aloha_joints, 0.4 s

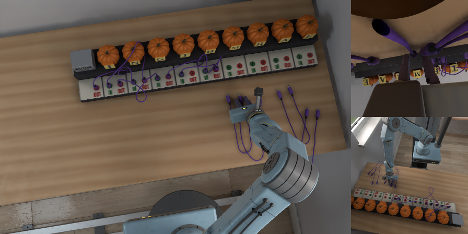R joints 49 48 9 117 111 39 3, 536 -284 17, 74 8 -67, -9 100 1, 23. Torso joints 531. Base. Camera 334 7 1200, 15 -3 -99, -17 -99 0
[0.857, 0.837, 0.164, 2.045, 1.934, 0.677, 0.059, 0.31, 0.531, 0.000, 0.000, 0.000]

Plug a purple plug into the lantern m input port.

[0.854, 0.846, 0.160, 2.043, 1.939, 0.683, 0.049, 0.31, 0.531, 0.000, 0.000, 0.000]
